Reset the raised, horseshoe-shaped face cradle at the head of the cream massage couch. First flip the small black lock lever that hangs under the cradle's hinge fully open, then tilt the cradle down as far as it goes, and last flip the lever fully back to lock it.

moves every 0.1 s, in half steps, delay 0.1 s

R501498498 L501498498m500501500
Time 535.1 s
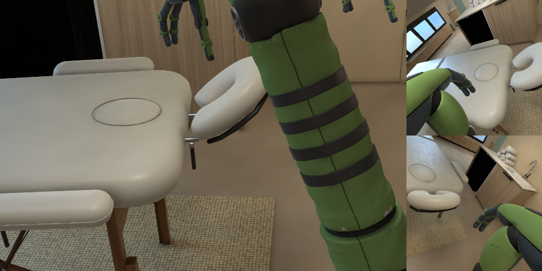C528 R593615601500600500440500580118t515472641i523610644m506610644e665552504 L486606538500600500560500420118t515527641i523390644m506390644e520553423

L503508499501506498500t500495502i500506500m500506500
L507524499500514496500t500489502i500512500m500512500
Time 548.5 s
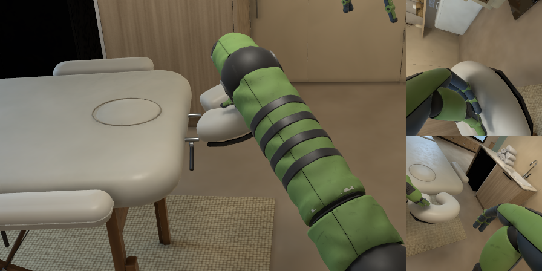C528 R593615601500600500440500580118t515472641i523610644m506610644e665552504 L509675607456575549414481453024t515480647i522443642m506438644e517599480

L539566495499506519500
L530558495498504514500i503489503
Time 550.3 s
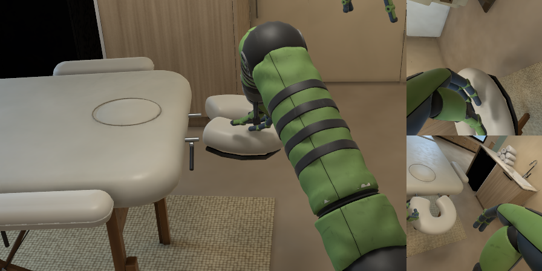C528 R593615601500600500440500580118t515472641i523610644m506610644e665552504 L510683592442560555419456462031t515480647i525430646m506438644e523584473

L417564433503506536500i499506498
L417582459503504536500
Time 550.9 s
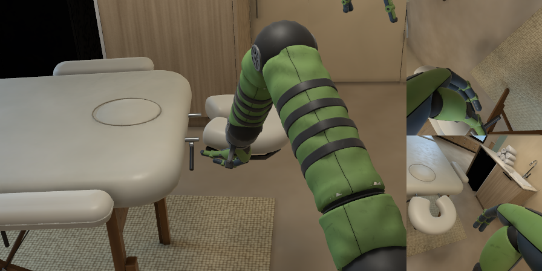C528 R593615601500600500440500580118t515472641i523610644m506610644e665552504 L488702584429537560435434464027t515479647i523438644m506438644e531595483

L456560564506494528500e562618569
L466542562507496520500e544602551
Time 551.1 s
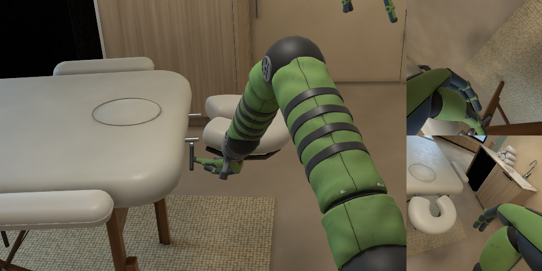C528 R593615601500600500440500580118t515472641i523610644m506610644e665552504 L483708589425529559442428462027t515479647i523438644m506438644e537605489

L473530556505498513500
L478516543503498508500
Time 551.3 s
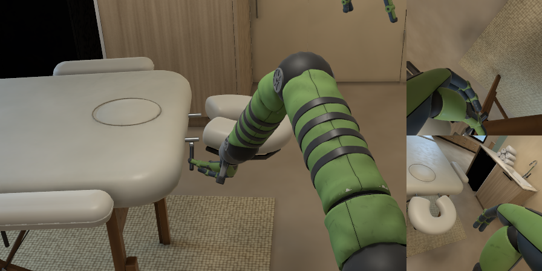C528 R593615601500600500440500580118t515472641i523610644m506610644e665552504 L479712595422524559447426460027t515479647i523438644m506438644e539613492

L481508529
L489502515
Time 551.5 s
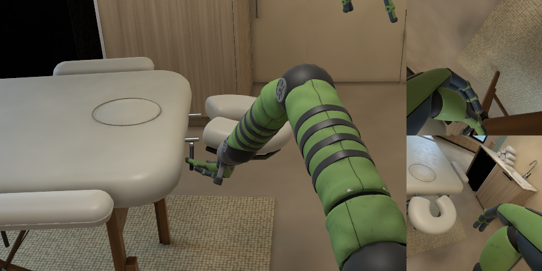C528 R593615601500600500440500580118t515472641i523610644m506610644e665552504 L477713598422522558449425459027t515479647i523438644m506438644e540617494

hold
hold
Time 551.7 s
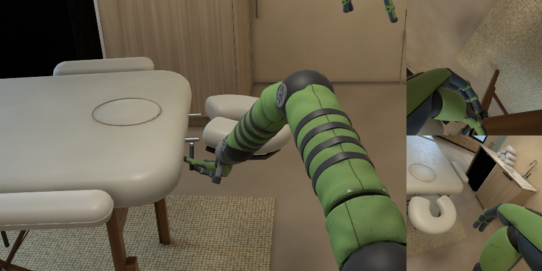C528 R593615601500600500440500580118t515472641i523610644m506610644e665552504 L477714600421521558449425459027t515479647i523438644m506438644e539618494

hold
Lt500497500i500502500m500503500
Lt500495500i500505500m500505500
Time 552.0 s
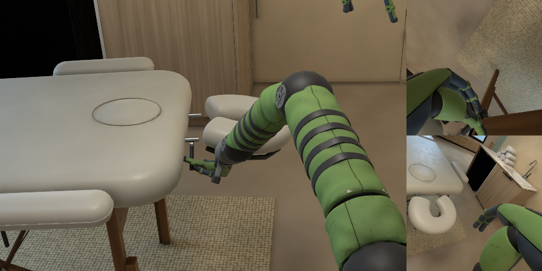C528 R593615601500600500440500580118t515472641i523610644m506610644e665552504 L477714600422521558449425459026t515479647i523439644m506438644e539618494

Lt500495500m500505500
Lt500495500i500505500m500505500
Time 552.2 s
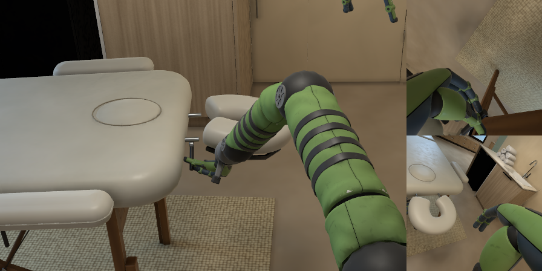C528 R593615601500600500440500580118t515472641i523610644m506610644e665552504 L477714600422521558449425459019t515476647i523442644m506442644e539618494

Lt500501500i500505500m500505500
Lt500501500i500505500m500505500
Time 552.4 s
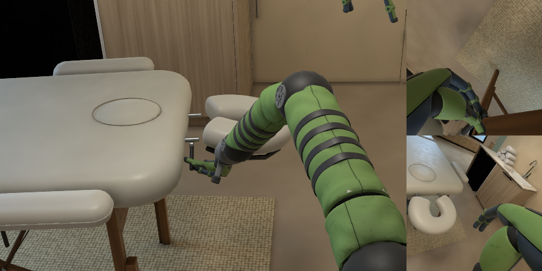C528 R593615601500600500440500580118t515472641i523610644m506610644e665552504 L476714600422521558449425459015t515475647i523445644m506445644e539618494

Lt500499500i499500500m500501500
Lt501486500i499505497m500503498
Lt502473498i498512494m499506496
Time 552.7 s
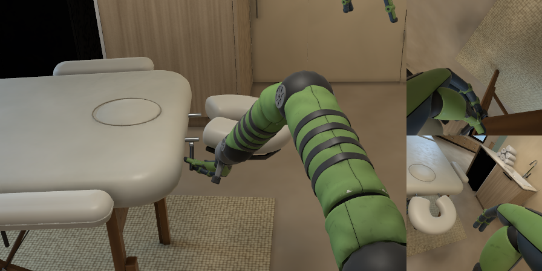C528 R593615601500600500440500580118t515472641i523610644m506610644e665552504 L477714600422521558449425459014t515475647i523447643m506446644e539618494

Lt502465496i497517492m499510495
L500500500503500499500t502468496m499510495
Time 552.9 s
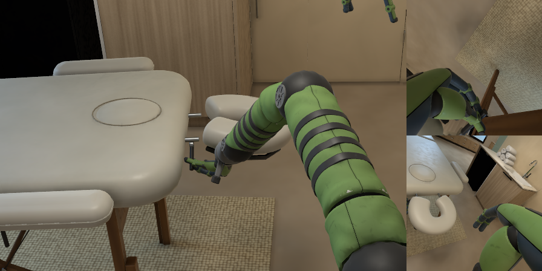C528 R593615601500600500440500580118t515472641i523610644m506610644e665552504 L476713600422521558449425459009t515471647i523448643m506446643e539618494

L501506503512498498500i496517493m500512495
L503512508522494494500t503471496
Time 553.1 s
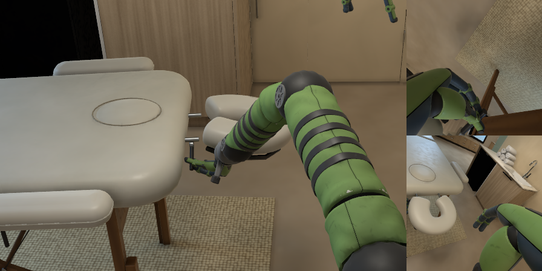C528 R593615601500600500440500580118t515472641i523610644m506610644e665552504 L476713600422521558449425458008t514470647i523448643m506446643e539618494

L503520514534490492500m500511495
L502520516540488488500t504472496i498516492
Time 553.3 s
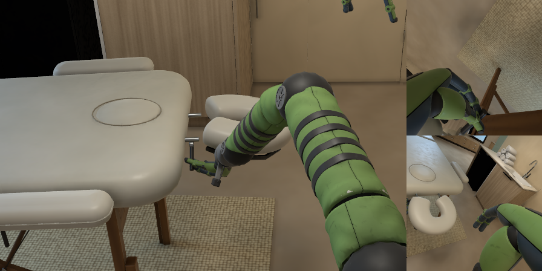C528 R593615601500600500440500580118t515472641i523610644m506610644e665552504 L476715600421519558448429452008t513471647i521449643m506447644e540621495

L503520519544488488500i499515492
L502518520545488486500t503472497i499515493m499509496
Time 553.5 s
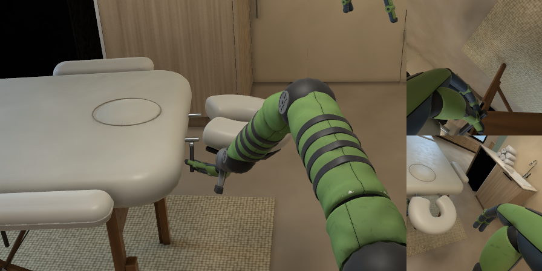C528 R593615601500600500440500580118t515472641i523610644m506610644e665552504 L476716602419514557448438442008t514471647i521449643m506447643e541625496

L502518522545490486500t503472497i498514494
L501516524543492485500
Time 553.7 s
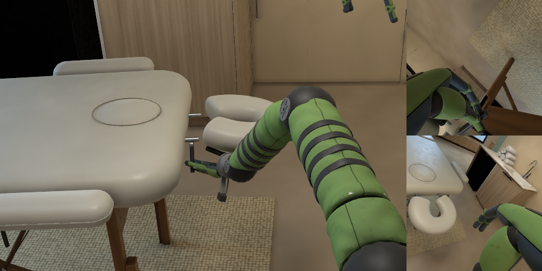C528 R593615601500600500440500580118t515472641i523610644m506610644e665552504 L477718603418510556448448432008t514472647i523449643m506447643e541630497

L503514525544492483500t503473497i497513494
L502512527544494483500m500508497
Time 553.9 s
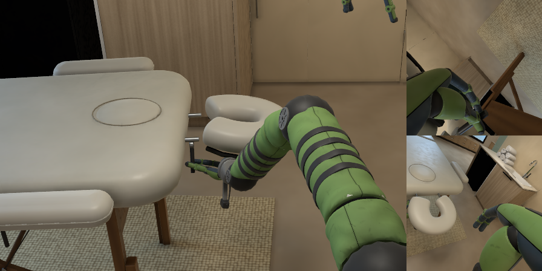C528 R593615601500600500440500580118t515472641i523610644m506610644e665552504 L477719605417507555447460425008t514472647i523449643m505448643e540636497

L502508527544494482500
L502506527544496482500
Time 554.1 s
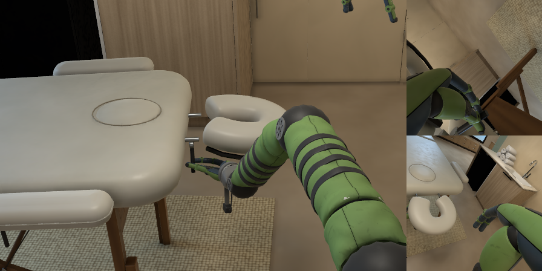C528 R593615601500600500440500580118t515472641i523610644m506610644e665552504 L477720608416504554447473420009t514472647i522449643m505448643e538641497

L502504527544498482500
L502502527542500483500
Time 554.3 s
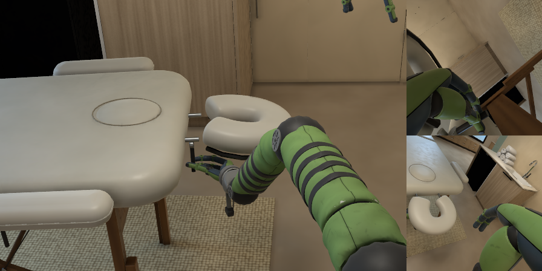C528 R593615601500600500440500580118t515472641i523610644m506610644e665552504 L477721610415502553447486416009t515472647i522449643m505448643e536647497

L502500522537500485500
L501498518529502488500
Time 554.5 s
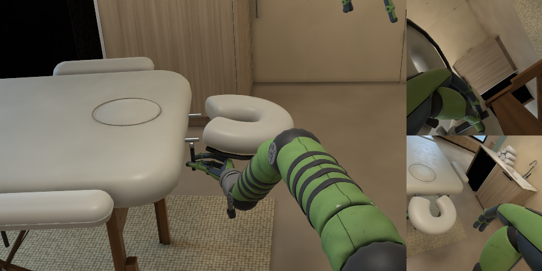C528 R593615601500600500440500580118t515472641i523610644m506610644e665552504 L477721612415500553447499415009t514472647i522449644m505448643e534654496

L502496512
L502496510508502497500
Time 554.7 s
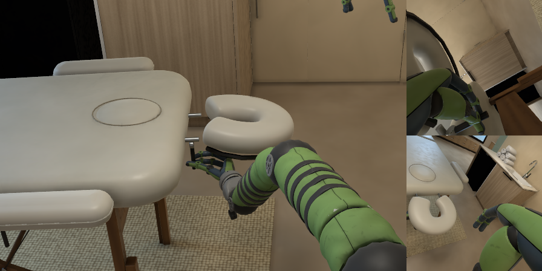C528 R593615601500600500440500580118t515472641i523610644m506610644e665552504 L477721613415498553447508415009t513473647i522450643m505448643e533657495

L501494509
Lt505470497
